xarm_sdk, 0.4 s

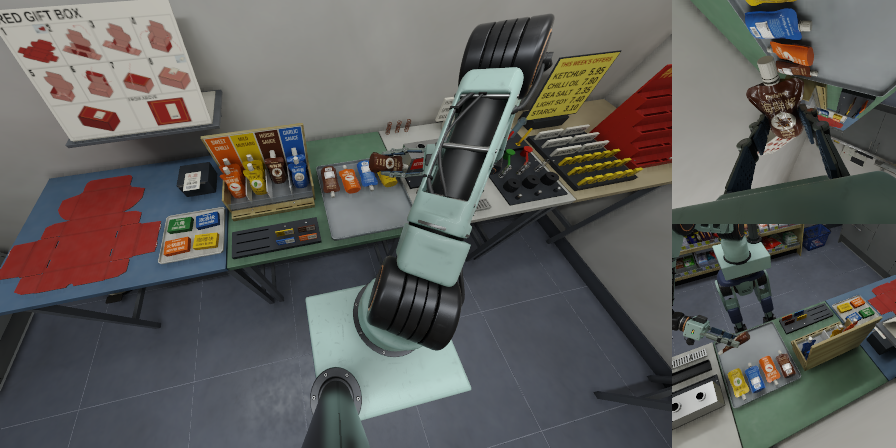R 493 -166 203, 52 75 -40, -76 19 -62, 51. Base. Camera -15 121 757, 49 -10 -87, -20 -98 0
arm.set_servo_cartesian([493.4, -166.0, 202.8, -123.1, 42.5, -58.2])
arm.set_gripper_position(311)
base.move(0.0, 0.0, 0.0)

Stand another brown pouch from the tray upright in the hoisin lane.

arm.set_servo_cartesian([490.7, -165.1, 200.7, -95.5, 26.1, -51.4])
arm.set_gripper_position(308)
base.move(0.0, 0.1, 0.0)
